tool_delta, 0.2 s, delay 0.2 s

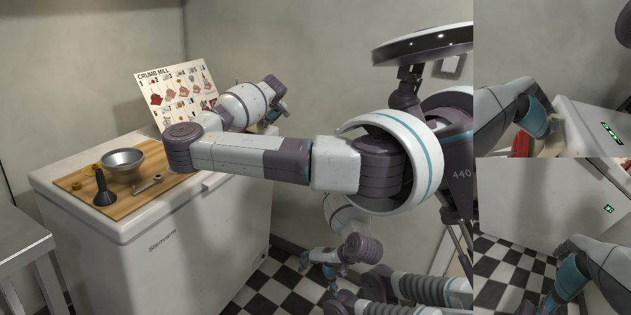R 291 907 795, 0 100 0, -64 0 77, 119, tips 21 -14 152, 30 130 154, 6 130 155. L 138 521 1303, -37 86 37, -63 6 -77, 0, tips 24 -43 153, 25 -71 155, 9 -56 79. Base. Camera 1428, 0 47 88, 100 -1 0

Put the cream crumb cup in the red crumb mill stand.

R500500500t500500500i500500500m500500500 L489500507500500500501t505472489i504528488m500500500 B500500500
